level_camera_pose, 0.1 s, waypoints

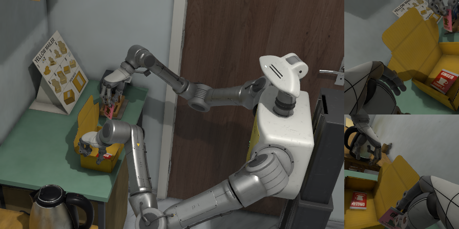R -164 1175 1687, -15 97 -18, -78 -23 -59, 1, tips 17 41 134, 26 58 136, 7 59 135, -11 47 60. L -198 1220 1394, -7 100 5, 80 9 -60, 44, tips 14 -21 134, 25 -81 136, 7 -81 135, -11 -43 72. Base. Camera 1347, 5 58 81, 100 -8 0
R459794672485597482422477441001t500500500i500500500m500500500r500500500 L451805599493600505580509440044t500500500i500500500m500500500r500500500 B500500500

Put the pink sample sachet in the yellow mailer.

R460796654484595472444468423000t500512496i498493497m500494497r500499500 L451805599493600505580509440043
